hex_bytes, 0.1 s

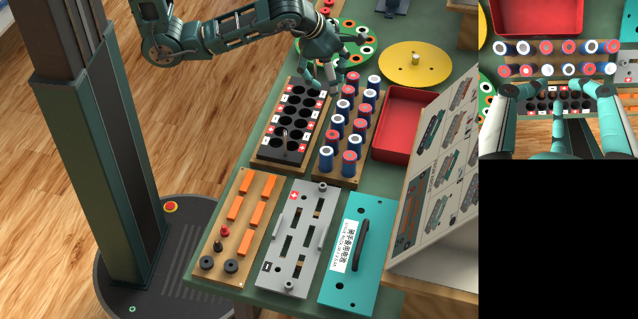R 129 965 1094, 18 98 -10, -77 8 -64, 41, tips 0 -29 153, 25 14 152, -25 14 152. Base. Camera 1114, -6 74 67, 100 8 0

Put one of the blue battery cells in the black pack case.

81E79B89C7BE7697CDB8B800800800800800800800800800800800800
